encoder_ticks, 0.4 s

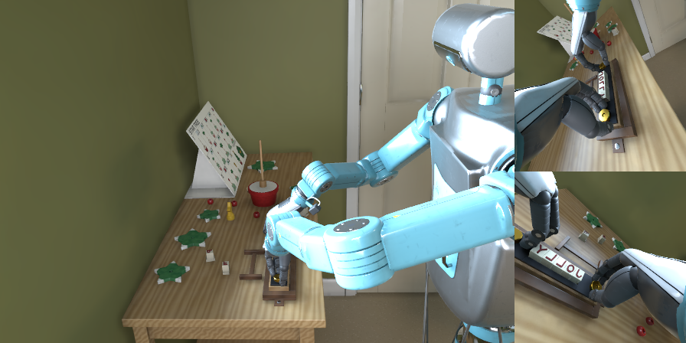R joints 37 34 -44 112 15 -86 56, 509 -192 48, 1 0 -100, 99 -15 0, 16, tips 14 31 124, 25 61 125, 8 64 125. L joints 87 18 -104 83 80 -34 2, 508 -31 49, 0 -1 -100, -39 92 -1, 30, tips 15 -24 124, 24 -69 126, 6 -69 125. Torso joints 299. Base. Camera 434 915 729, 11 -92 -38, -99 -9 -7
2472,2430,1548,3323,2216,1065,2684,16,14,31,124,25,61,125,8,64,125,3034,2249,865,2992,2961,1657,2070,30,15,-24,124,24,-69,126,6,-69,125,299,0,0,2048

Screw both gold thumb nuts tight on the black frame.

2473,2429,1548,3321,2215,1063,2685,20,14,29,124,25,63,125,8,65,125,3036,2246,864,2991,2958,1652,2081,30,15,-24,124,24,-69,126,6,-70,125,299,0,0,2048
